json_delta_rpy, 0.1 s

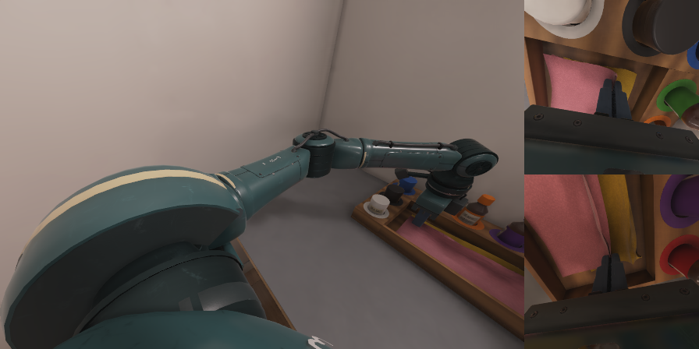R 617 -110 44, 12 1 -99, 99 0 12, 3. L 614 96 41, 14 -1 -99, 99 1 14, 3. Base. Camera 78 73 423, 45 68 -58, 83 -56 0

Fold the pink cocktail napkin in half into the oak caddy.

{"right": {"position": {"x": 5.3, "y": 0.3, "z": -1.2}, "grip": 0.03}, "left": {"position": {"x": 5.1, "y": 0.0, "z": -1.3}, "grip": 0.03}}
